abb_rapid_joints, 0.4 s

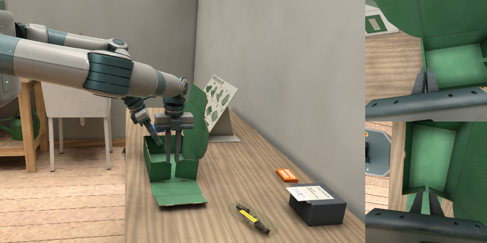R joints 85 29 -101 86 87 -76 -32, 665 -155 84, 1 1 -100, 100 1 1, 19. L joints 83 24 -110 109 -136 72 -81, 644 76 59, 50 0 -86, 2 -100 1, 8. Torso joints 747. Base. Camera 483 -1150 542, 20 93 -30, 98 -19 5
T_ROB_R: MoveAbsJ [85.2,28.6,-100.9,85.8,86.5,-76.0,-32.3], vmax, fine, tool0;
T_ROB_R: g_MoveTo 18.8;
T_ROB_L: MoveAbsJ [83.1,24.4,-110.2,108.6,-135.9,72.4,-80.9], vmax, fine, tool0;
T_ROB_L: g_MoveTo 8.2;
Set_torso [747.5];
Set_base [0.0,0.0,0.0];

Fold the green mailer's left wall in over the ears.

T_ROB_R: MoveAbsJ [87.7,25.8,-99.2,85.4,88.7,-79.6,-30.6], vmax, fine, tool0;
T_ROB_L: MoveAbsJ [82.9,24.3,-110.4,108.6,-136.1,72.8,-80.3], vmax, fine, tool0;
T_ROB_L: g_MoveTo 0.0;
Set_base [0.1,0.0,0.0];
